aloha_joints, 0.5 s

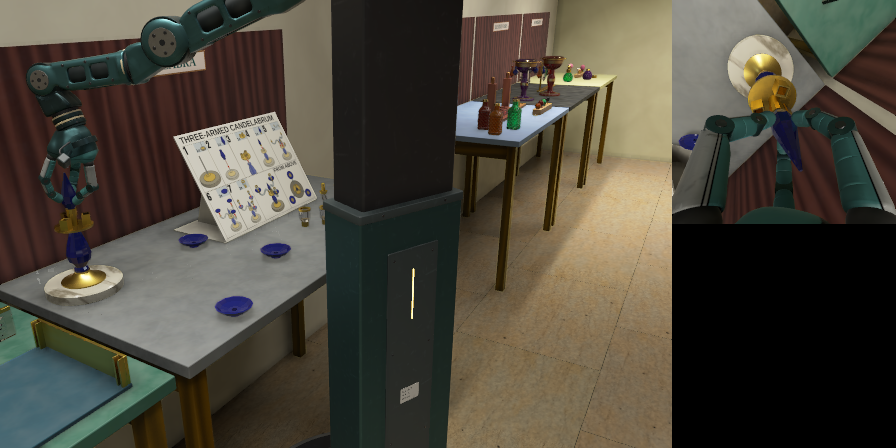R joints -52 58 24 6 -104 15, 427 443 221, 24 19 -95, 76 58 31, 22, tips 0 -20 150, 16 9 151, -17 10 151. Torso joints 826. Base. Camera -878 635 587, 78 -52 -35, -56 -83 -2
[-0.905, 1.016, 0.417, 0.101, -1.809, 0.257, 0.15, 0.000, -0.020, 0.150, 0.016, 0.009, 0.151, -0.017, 0.010, 0.151, 0.826, 0.000, 0.000, 0.000]

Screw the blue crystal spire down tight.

[-0.896, 1.030, 0.349, 0.314, -1.634, 0.788, 0.15, 0.000, 0.009, 0.133, -0.022, -0.012, 0.119, 0.021, -0.012, 0.119, 0.826, 0.000, 0.000, 0.000]
